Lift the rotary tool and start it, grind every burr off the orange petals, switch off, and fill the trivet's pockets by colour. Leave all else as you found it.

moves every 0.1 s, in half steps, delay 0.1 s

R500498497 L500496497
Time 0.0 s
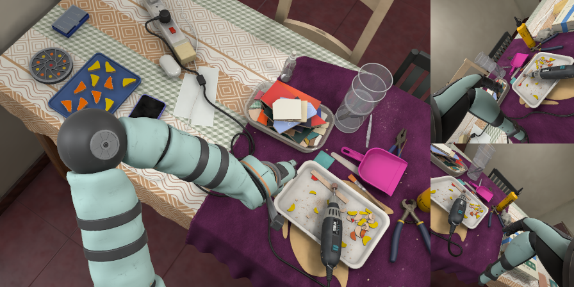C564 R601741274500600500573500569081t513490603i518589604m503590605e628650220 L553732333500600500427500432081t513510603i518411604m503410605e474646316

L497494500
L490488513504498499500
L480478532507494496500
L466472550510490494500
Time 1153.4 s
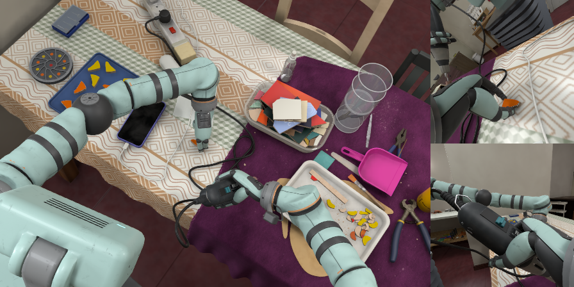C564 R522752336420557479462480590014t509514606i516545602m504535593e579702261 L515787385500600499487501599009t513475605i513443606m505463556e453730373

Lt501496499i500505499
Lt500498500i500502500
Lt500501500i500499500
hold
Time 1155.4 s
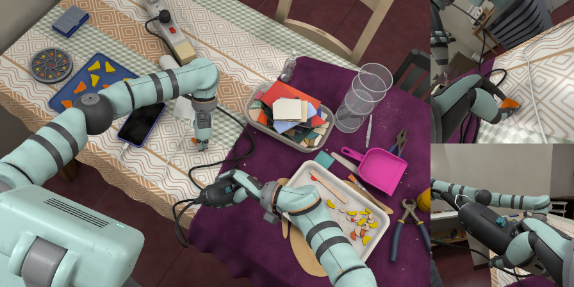C564 R522752336420556479462480590014t509514606i516545602m504535593e579702261 L515787386500600500487500599006t511473603i513445604m505463557e453730373

L497484497t500505501
L495476497i500497500m500500502
L495474497t499505500i500498500m500500505
L496476498t499504500m500500505
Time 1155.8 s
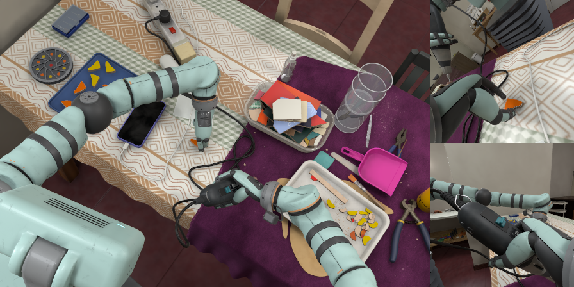C564 R522752337420556479462480590014t509514606i516545602m504535593e579702261 L515785386500600500487500599014t514478604i513440605m505463556e453729374

Lm500500505
hold
Lm500500501
hold
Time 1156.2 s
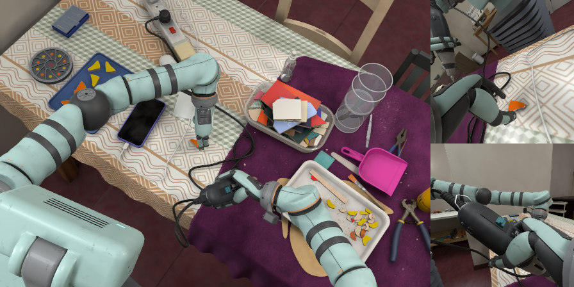C564 R522752336420556479462480590014t509514606i516545602m504535593e579702261 L515783386500600500487500599018t513482604i513439605m505464562e452728374

Lt502500500i499498500
Lt520490499i500490501m499500510
Lt538473490i503465494m498483534
Lt541456477i505451483m497441540
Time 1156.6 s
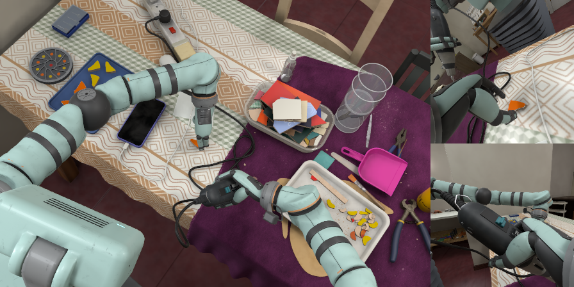C564 R522752336420556479462480590014t509514606i516545602m504535593e579702261 L515783386500600500487500599018t518481605i513436605m505464565e452728374

Lt523448465i508456478m499414515
Lt496452465i507477485m500429492
Lt487470477
Lt493490492i502497498m501490492
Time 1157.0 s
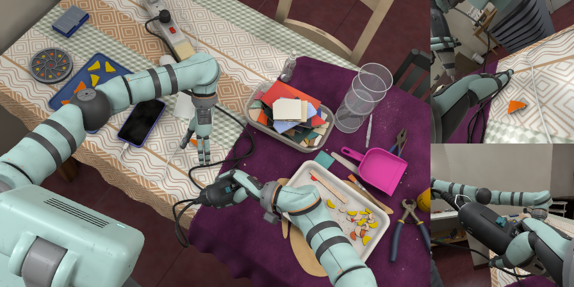C564 R522752336420556479462480590014t509514606i516545602m504535593e579702261 L515783386500600500487500599028t560426571i520385587m503386598e452728374

Lt498502504i502503503m500512508
Lt496510512i502511509m500554515
Lt487514515i502518514m501585488
Lt480514511i502517511m501571457
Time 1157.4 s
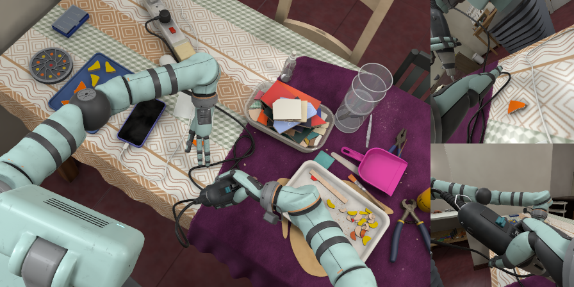C564 R522752336420556479462480590014t509514606i516545602m504535593e579702261 L515783386500600500487500599007t548420571i523390592m503412606e452728374

Lt482510505i501511506m501535451
Lt489506501i500507503
Li499505502
Lt499503501m500500496
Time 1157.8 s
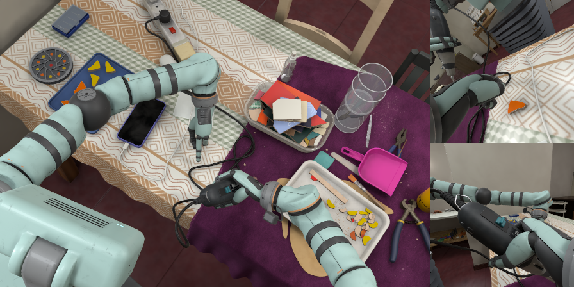C564 R522752336420556479462480590014t509514606i516545602m504535593e579702261 L515783386500600500487500599000t528432579i525404600m504466558e452728374

L497496497500498500500i500502501
L494496500500492503500
L490494503498484507500
L487494509498470513500e496510498
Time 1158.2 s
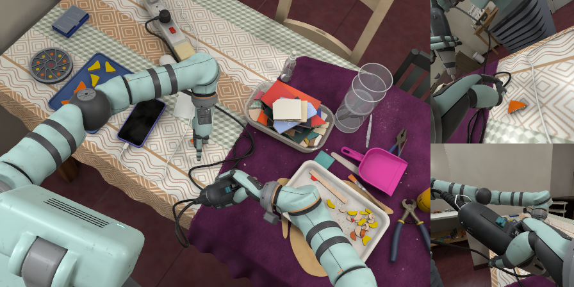C564 R522752336420556479462480590014t509514606i516545602m504535593e579702261 L515783386499600500484500599000t527434580i524407602m504466554e452728374

L483496511496460517500
L480498514494456518500
L482496516496454520500
L482496516496452520500
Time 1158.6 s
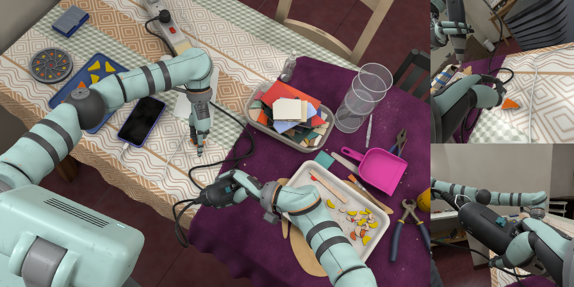C564 R522752337420556479462480590014t509514606i516545602m504535593e579702261 L511782389488599494458500591000t527435580i524407602m504466554e448729376

L479496515496452520500
L479496515494454518500
L482494516494456518500
L482494516494456518500
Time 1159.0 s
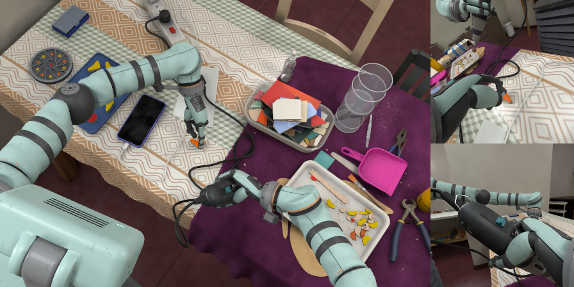C564 R522752337420556479462480590014t509514606i516545602m504535593e579702261 L507782393476595482426494567000t527435580i524407602m504466554e441728379

L483496511497462515500
L488496508498474510500
L490496503498484507500
hold
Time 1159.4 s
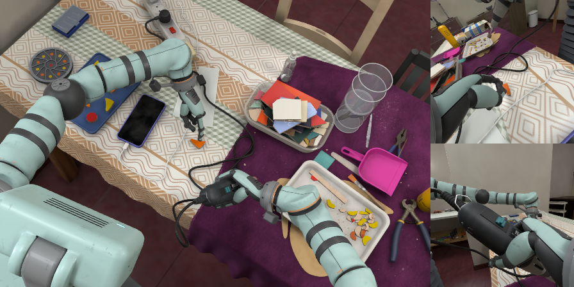C564 R522752337420556479462480590014t509514606i516545602m504535593e579702261 L504782396472592473413487547000t527435580i524407602m504466554e437728380

hold
R499494498500502500500 L500498497
R494496502500504500500 L500504497502502499500
R488498508502504499500 L499512496502504499500
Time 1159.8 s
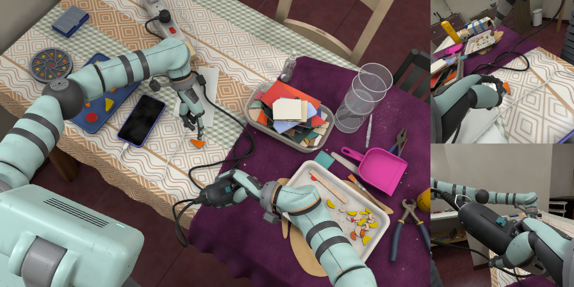C564 R522752337420556479463480591014t509514606i516545602m504535593e579702260 L504782396471592473412486546000t527435580i524407602m504466554e437728380

R479500518502508499500 L498516494500506500500
R471502527503514500500 L499514496
R468502530504516502500 L499512496
R465504530503514503500 L497512497
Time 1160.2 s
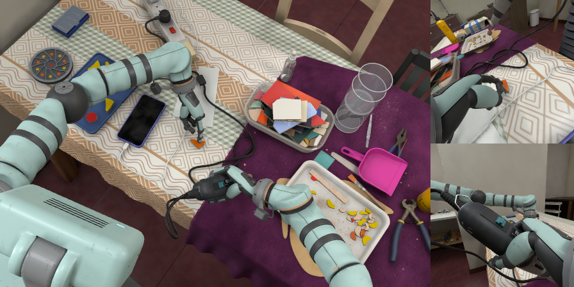C564 R517753342418556486470479593014t509514606i516545602m504535593e578705263 L504786396471592473414486548000t527435580i525407602m504466554e440730379

R465504530501516502500 L496514495i498501500
R468504533503516500500 L496514498
R468504533504516502500 L497514497i496504502
R466504534504516502500 Li496503502
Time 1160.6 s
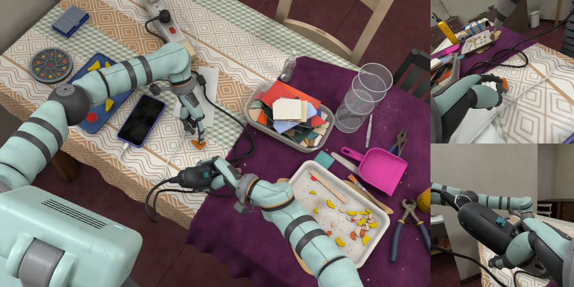C564 R510754348417555495479477595014t509514606i516545602m504535593e576709267 L504787396472592472413488548000t527435580i528404600m504466554e441731378

R468506533503516500500 Li494504502
R468504533503516500500 Li493505503
R468504533504516502500 Li492506503
R466504531504516502500 Li491507503
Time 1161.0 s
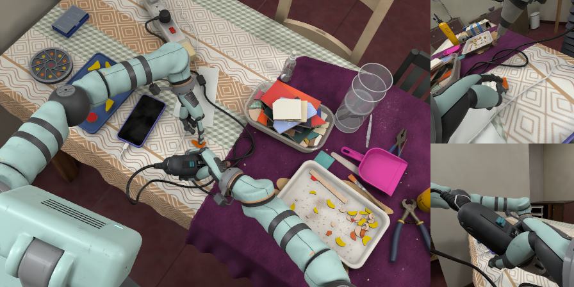C564 R502756356416554505490475596014t509514606i516545602m504535593e574715272 L504787396473592472413489549000t527435580i529404600m504466554e441731378

R468504530504516502500 Li491508503
R471504530503516500500 L496510495505500506500i492508503
R475504526503512500500 Li492509503
R481504521501508502500 L496512498i491510503
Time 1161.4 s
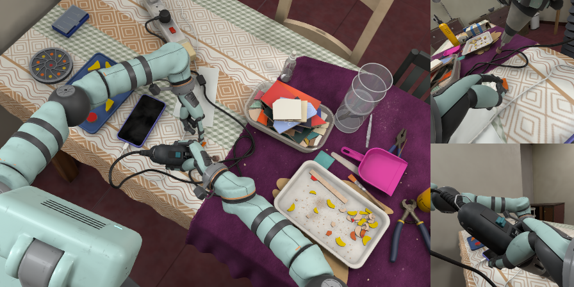C564 R495758364416552516501473596014t509514606i516545602m504535593e570723276 L504787395473592472413490549000t527435580i528405601m504466554e440731378

R488506513500506500500
R492504509 Li491509504
R495504510 Li490509504
R494506508 Li490510504
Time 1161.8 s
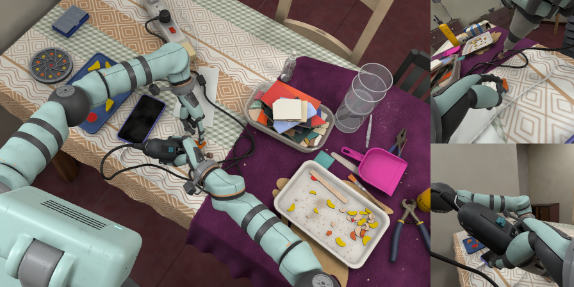C564 R492760367417552520505472596014t509514606i516545602m504535593e567727278 L504787395474592472413490549000t527435580i527405600m504466554e441731378

R495506507 Li490512504
R496506508 Li489512504
R495504510 Li489513504
R495504510 Li489513504
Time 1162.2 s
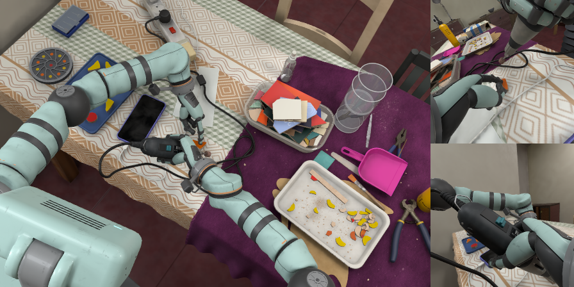C564 R491762369417552520505472596014t509514606i516545602m504535593e565729280 L504787395474592472413490549000t527435580i527405601m504466554e441731378

R496506508 Li489513504
R494506508 Li488514504
R494504508
R496504508 Li488515504
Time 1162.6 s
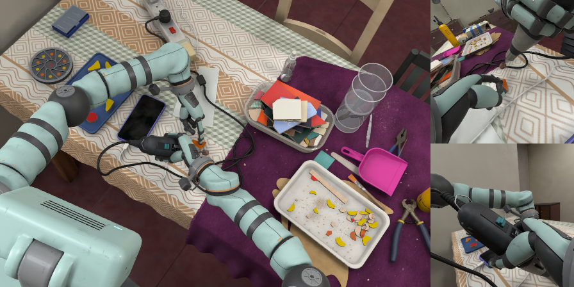C564 R489765371417552520505472596014t509514606i516545602m504535593e563730282 L505787395474592472414490549000t527435580i526405601m504466554e441731378

R498502507
R498500504 Li489516504
hold
Li488517504
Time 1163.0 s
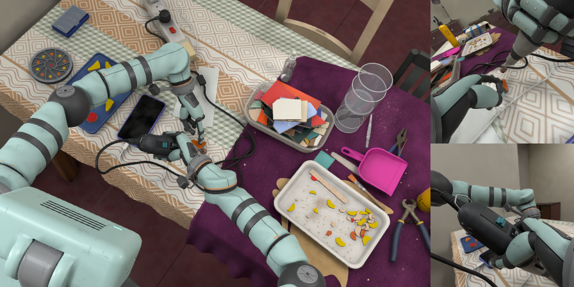C564 R488766373417552520505472596014t509514606i516545602m504535593e562731283 L505787395474592472414491550000t527435580i525406601m504466554e441731378

L496514501
hold
Li489517504
hold
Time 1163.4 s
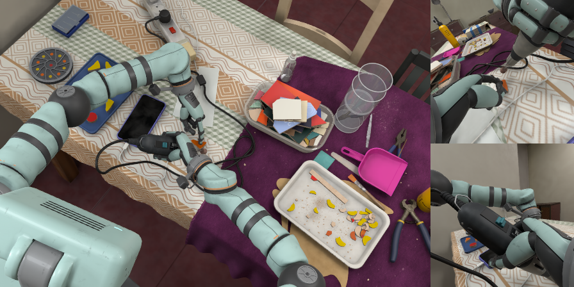C564 R488766373417552520505472596014t509514606i516545602m504535593e562731283 L505786395474592472414491550000t527435580i525406601m504466554e441731378

R501498502 Li489518504
R503498503
hold
hold
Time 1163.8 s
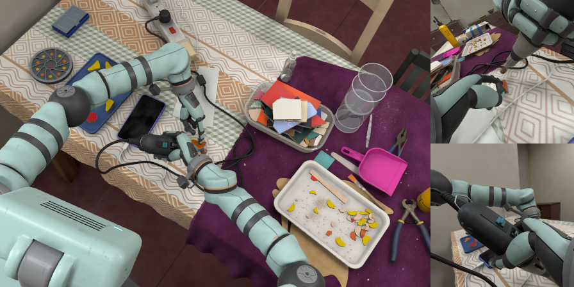C564 R489766373417552520505472596014t509514606i516545602m504535593e562731283 L505786395474592472414491550000t527435580i525407602m504466554e441731378

hold
Li489518503
hold
R500502503
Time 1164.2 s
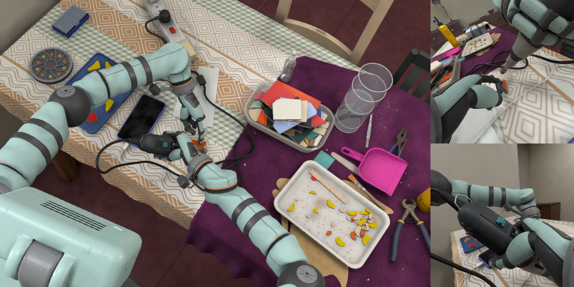C564 R489766373417552520505472596014t509514606i516545602m504535593e561731283 L505786395474592472414491550000t527435580i524407602m504466554e441731378

R500506506
R496510508499502498500
R495512510496502498500 Li492516503
R496510508 Li492515503
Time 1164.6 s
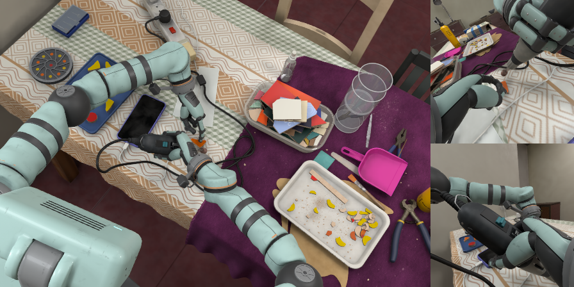C564 R488768374417552520506472596014t509514606i516545602m504535593e560733284 L505786395474592471413491549000t527435580i521410602m504466554e441731378

R498502507
R498500504
R497498503 Li493514503
R497498503
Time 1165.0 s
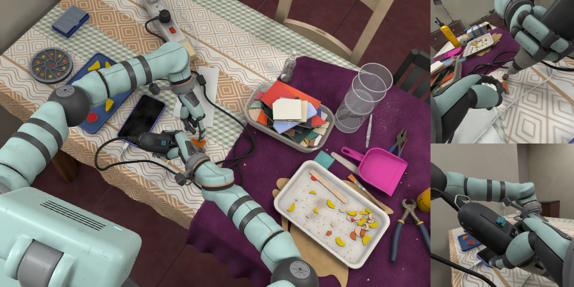C564 R487770375417552520506473596014t509514606i516545602m504535593e559733285 L505786395475592471413491549000t527435580i521410602m504466554e441731378

Li493513504
R500498500 Li494513503
Li494513503
hold
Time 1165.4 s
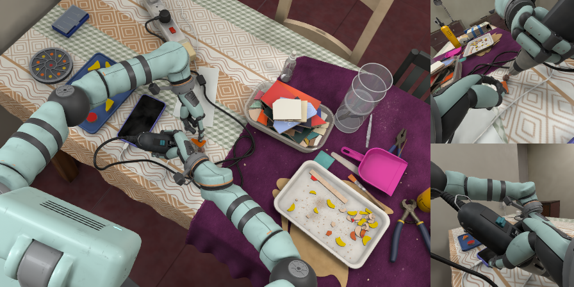C564 R487770376417552520506473596014t509514606i516545602m504535593e558733286 L505786395475592471413491549000t527435580i521410603m504466554e441731378

Li495513503
Li495512503
hold
R503496500500498500500 Li495512503
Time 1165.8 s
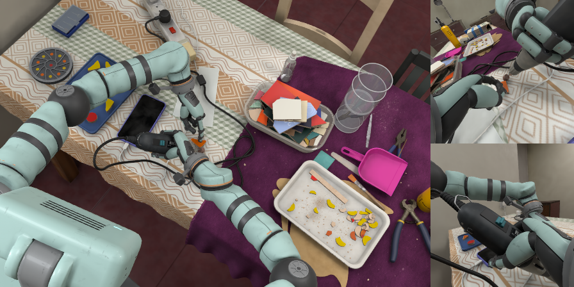C564 R487770376417552520506473596014t509514606i516545602m504535593e558733286 L505786395475592471413491549000t527435580i521410603m504466554e441731378

R506494500500494500500 Li496512503
hold
Li496511503
Li496511502
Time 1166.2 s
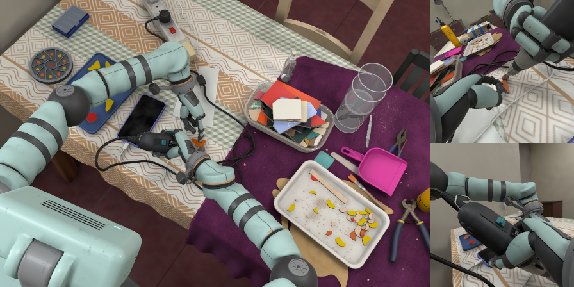C564 R487770376417552518504473596014t509514606i516545602m504535593e558732286 L505786396475592471413491548000t527435580i522410603m504466554e441731378

hold
Li496511502
Li496510502
Li496509502
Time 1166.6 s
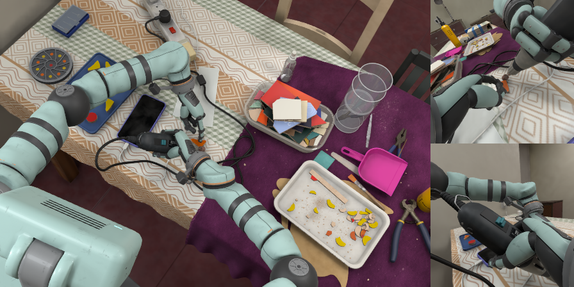C564 R487770376417552518504473596014t509514606i516545602m504535593e558732286 L505786396475592471413491548000t527435580i523410602m504466554e440731378

R499498498
Li496510503
R502496499
R502496499500498500500 Li496510503
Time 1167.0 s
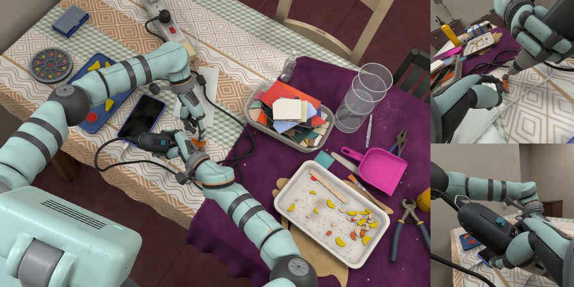C564 R487770376417552518504473596014t509514606i516545602m504535593e558732286 L505786396474592471413491548000t527435580i525408602m504466554e440731378

Li495510503
hold
hold
R500496500500502500500
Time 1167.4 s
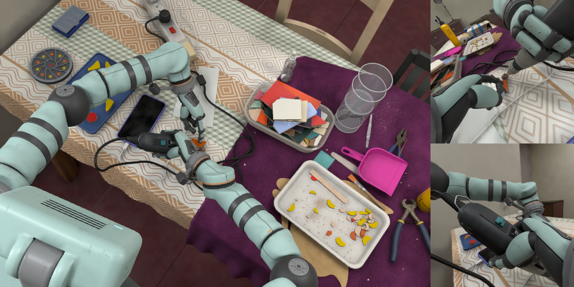C564 R487770376416552517503473596014t509514606i516545602m504535593e558732286 L505786396474592471413491548000t527435580i525408602m504466554e440731378

R500496503500504500500 Li494510503
R500496503
R500496503500502500500
R500496503500504500500
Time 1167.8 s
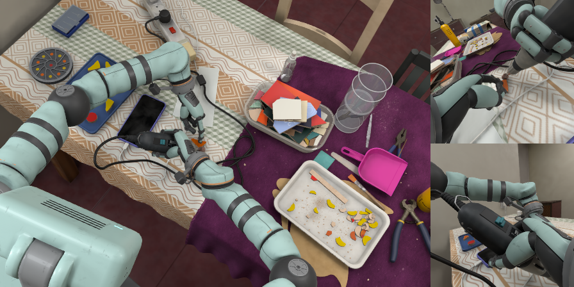C564 R487770376417552519505473596014t509514606i516545602m504535593e558733286 L505786396474592472413491548000t527435580i525408602m504466554e440731378

hold
R500496500500502500500 Li493510503
R498496501
R498496501502502499500
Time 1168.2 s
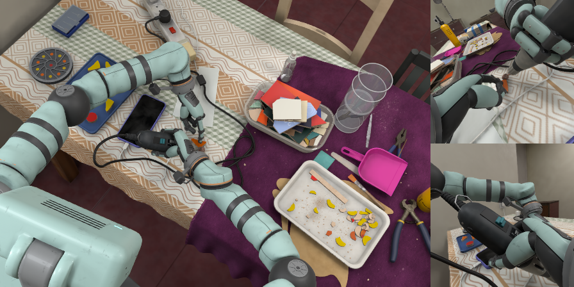C564 R487770377417552521507473596014t509514606i516545602m504535593e558734286 L505786396474592472413491548000t527435580i525408602m504466554e440731378

R500496503502504499500
R500496503
R500494503499502498500 Li493510503
R498494501499502498500
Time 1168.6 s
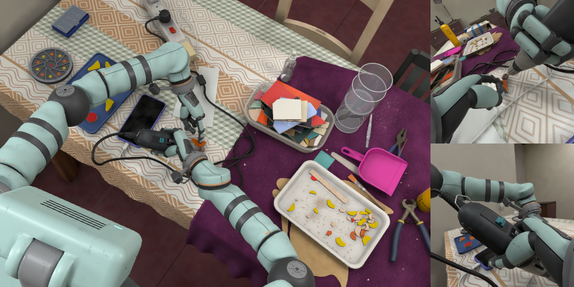C564 R487770378418552523510473596014t509514606i516545602m504535593e557735286 L505786396474592472413491548000t527435580i525408602m504466554e440731378

R498496501500502500500
R501498502500502500500
R500496500500502500500
Li492510503
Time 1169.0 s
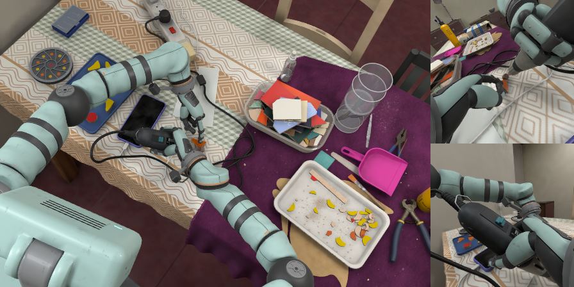C564 R486770378418552524511473596014t509514606i516545602m504535593e557735286 L505786396474592472413491549000t527435580i525408602m504466554e441731378

hold
R500498497
hold
hold
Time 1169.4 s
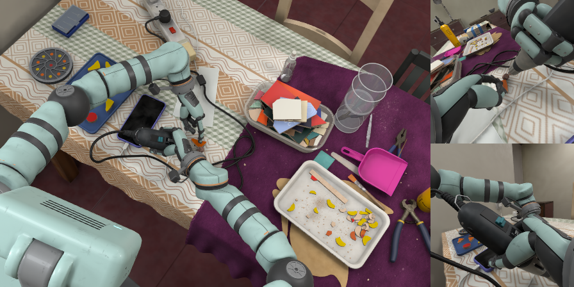C564 R486770378418552525512473596014t509514606i516545602m504535593e557736286 L505786395474592472413491549000t527435580i524408602m504466554e441731378

R500498500
R499498498
R499496498
hold
